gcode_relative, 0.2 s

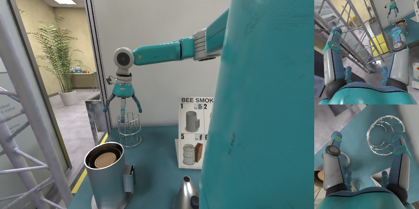R 476 -402 215, 19 -3 -98, -72 -68 -12, 126, tips 0 -73 123, 73 0 123, 0 73 123, -73 0 123. L 338 427 422, 56 -82 -14, -78 -57 26, 126, tips 0 73 123, 73 0 123, 0 -73 123, -73 0 123. Base. Head -60 20. Camera 122 -81 408, 47 -81 -34, -87 -50 0

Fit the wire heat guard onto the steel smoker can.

T1 G91 G1 X21.1 Y-34.9 Z-17.4 A1.2 B5.7 C-3.3 S126.1
